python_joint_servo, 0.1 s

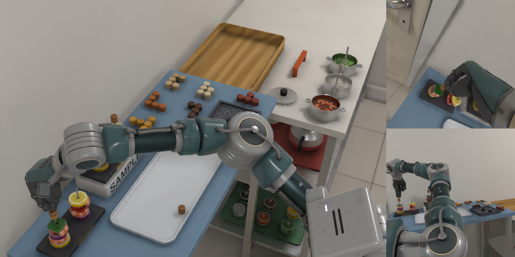R joints 119 7 -99 60 91 -73 46, 667 84 139, 1 0 -100, 99 15 1, 0, tips 15 41 125, 24 52 125, 6 55 125, -10 40 66, -21 39 59. Torso joints 457. Base. Camera 27 513 957, 42 -64 -65, -83 -55 0
arm.servo_j([2.076, 0.122, -1.721, 1.048, 1.582, -1.279, 0.807])
arm.gripper.move(0.000)
arm.move_thumb(0.015, 0.041, 0.125)
arm.move_index(0.024, 0.052, 0.125)
arm.move_middle(0.006, 0.055, 0.125)
arm.move_ring(-0.010, 0.040, 0.066)
arm.move_little(-0.021, 0.039, 0.059)
torso.move(0.457)
base.move(0.000, 0.000, 0.000)

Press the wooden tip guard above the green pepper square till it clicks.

arm.servo_j([2.073, 0.122, -1.721, 1.047, 1.580, -1.277, 0.808])
arm.move_thumb(0.015, 0.044, 0.124)
arm.move_index(0.024, 0.051, 0.125)
arm.move_middle(0.006, 0.053, 0.125)
arm.move_little(-0.022, 0.039, 0.059)
